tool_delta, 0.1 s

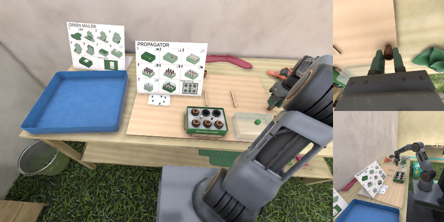R 491 496 405, 0 100 0, 100 0 -7, 24. Base. Camera 553, 0 81 59, 100 0 0

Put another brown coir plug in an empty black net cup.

R499498481500500500499
